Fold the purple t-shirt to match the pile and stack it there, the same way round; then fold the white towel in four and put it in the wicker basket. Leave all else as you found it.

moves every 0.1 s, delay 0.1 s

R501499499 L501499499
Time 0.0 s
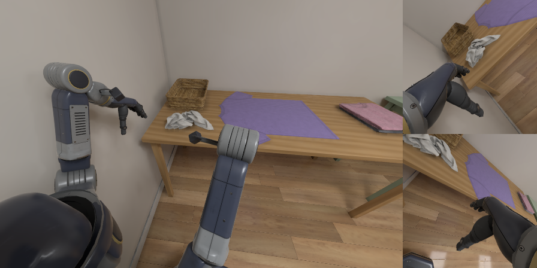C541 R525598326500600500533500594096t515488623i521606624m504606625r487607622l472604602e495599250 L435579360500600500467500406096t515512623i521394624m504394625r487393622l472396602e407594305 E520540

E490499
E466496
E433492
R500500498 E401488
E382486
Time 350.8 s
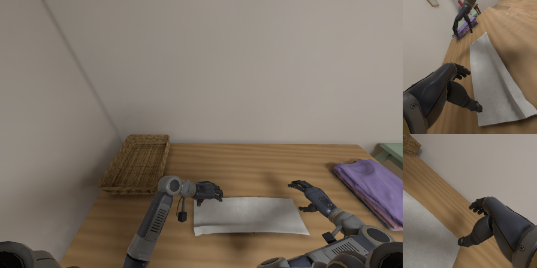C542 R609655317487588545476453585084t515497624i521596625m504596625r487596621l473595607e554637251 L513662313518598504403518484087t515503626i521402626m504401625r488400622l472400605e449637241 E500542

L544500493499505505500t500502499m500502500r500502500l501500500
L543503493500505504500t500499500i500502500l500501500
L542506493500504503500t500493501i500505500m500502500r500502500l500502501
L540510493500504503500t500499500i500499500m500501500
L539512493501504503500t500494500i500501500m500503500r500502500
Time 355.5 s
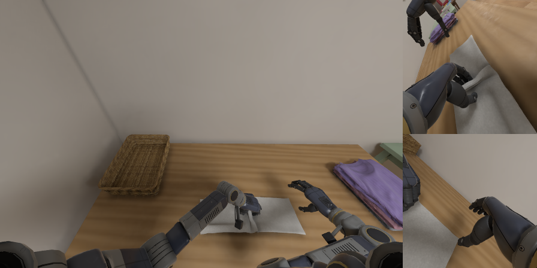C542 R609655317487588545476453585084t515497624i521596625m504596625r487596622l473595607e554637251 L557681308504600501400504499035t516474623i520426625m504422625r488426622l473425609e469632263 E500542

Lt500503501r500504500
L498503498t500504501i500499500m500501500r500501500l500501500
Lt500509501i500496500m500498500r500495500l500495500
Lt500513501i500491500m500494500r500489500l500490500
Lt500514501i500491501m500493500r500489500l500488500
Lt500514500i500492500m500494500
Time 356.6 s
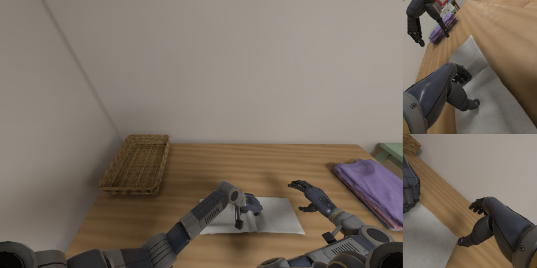C542 R609655317487588545477453585084t515497624i521596625m504596625r487596622l473595607e554637251 L557681308504600501400504499061t515491624i521415625m504415625r488417622l472414609e469631263 E500542

Lt502477497i500511499m500506499
Lt502470494i500514498m500508499
L499503499t502471493i500516498m500509499r500503500l500503500
Lt501486497i500511499m500507500r500506500l500506500
Lt500498501m500507500r500508500l500508500
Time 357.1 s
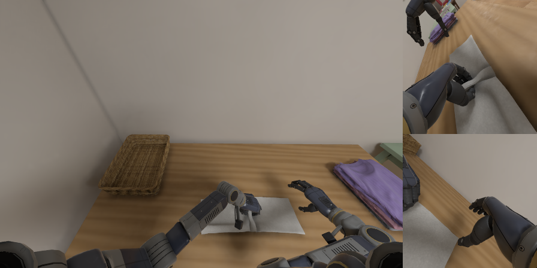C542 R609655317487588545477453585084t515497624i521596625m504596625r487596622l473595607e554637251 L557681308504600501400504499017t516459619i521430624m504424624r488423622l472421609e469632263 E500542

L498503498t500504503i500504500r500508500l500508500
Lt500506502i500502500r500506500l500506500
Lt500505502r500505500l500505500
L497504499t500506502i500500501m500502501
Lt500506502i500499501m500501501
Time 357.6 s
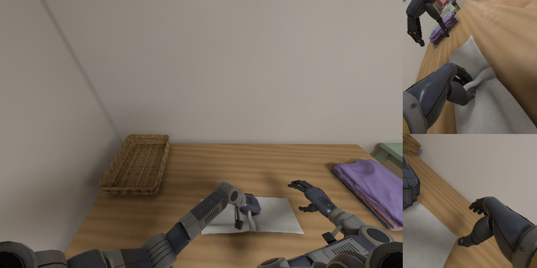C542 R609655317487588545476453585084t515497624i521596625m504596625r487596621l473595607e554637251 L558681308504600501400504499018t516464622i521433625m504429624r488433622l472432610e468632263 E500542

hold
Lt499509502i500497500m500499500r500498500l500497500
Lt499511502i500496500r500495499l500494500
Lt499512502i500496500r500495499l500494500
Lt500512502i500496501
Lt500512502i500496501
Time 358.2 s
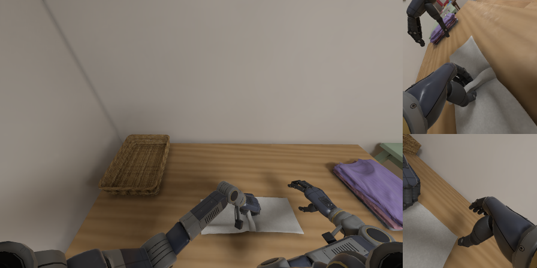C542 R609655317487588545476453585084t515497624i521596625m504596625r487596621l473595607e554637251 L558681308504600501400504499026t515470623i521431625m504429625r488429621l472427610e469632263 E500542

L497504498t500502501i500499500r500505500l500505500
L497504498t500496500i500502500m500501500
Lt501491498i500504499m500502499
Lt501489497i500505499m500503499
Lt502483495i500509498m500505499r500501500l500501500
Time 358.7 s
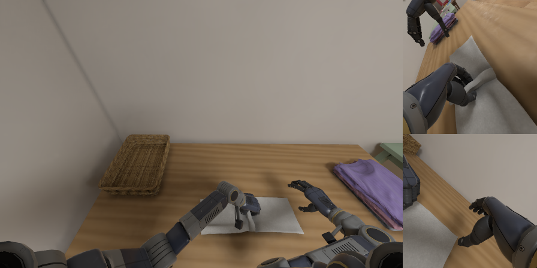C542 R609655317487588545476453585084t515497624i521596625m504596625r487596622l473595607e554637251 L557681308504600501400504499022t515468623i521432625m504429624r488433621l472431610e469632263 E500542

Lt502480493i500511497m500507499
Lt503477490i500514496m500509498r500502500l500502500
Lt503478490i499515496m500509498r500503500l500503500
Lt502480490i499516495m500509497
L498504499t502479490i499517495m500509498r500503500l501503500
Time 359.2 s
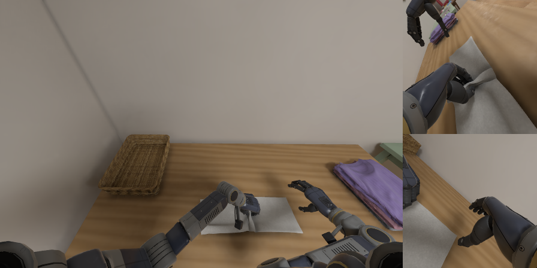C542 R609655317487588545476453585084t515497624i521596625m504596625r487596622l473595607e554637251 L557681308504600501400504499008t517457620i520435624m504433624r488435621l472434610e468632263 E500542

Lt502479489m501509497r500503500
Li500517494m501510497r500503500l500502500
Lt502478489i500518494r500504500l500502500
hold
Lt502477488m500510497
Ll500501500
L497503498i500519494
hold
L497504499499500501500t502476487i499519493m501510496r500503499l500501500
Lm500511496
